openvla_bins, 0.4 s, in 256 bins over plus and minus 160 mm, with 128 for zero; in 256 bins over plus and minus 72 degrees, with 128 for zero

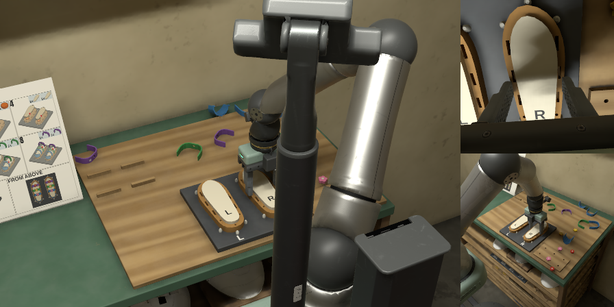R 77 75 1690, 0 79 61, 91 -26 34, 62. Base. Camera 1141, -1 -80 -61

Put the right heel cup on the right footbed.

134 113 122 124 142 137 143 128 128 128
